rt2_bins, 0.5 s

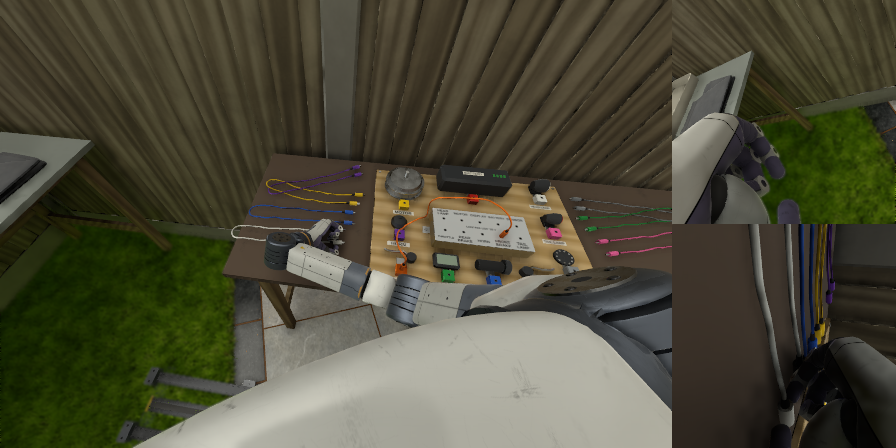R 482 -187 802, -31 -70 -64, 91 -41 1, 9, tips 16 29 106, 18 64 107, 6 44 74, -10 40 66, -21 39 60. L 389 469 1137, 0 0 -100, -100 1 0, 10, tips 17 -29 107, 18 -65 108, 6 -43 74, -10 -40 66, -21 -40 59. Base. Head -22 55. Camera 115 -27 1474, 53 -22 -82, -38 -93 0

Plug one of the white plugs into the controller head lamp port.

0 128 128 128 128 128 128 253 128 132 128 129 123 128 128 128 128 128 128 128 128 128 128 128 128 128 128 128 128 228 128 128 128 128 128 128 128 128 128 128 128 128 128 128 128 128 128 128 128 128
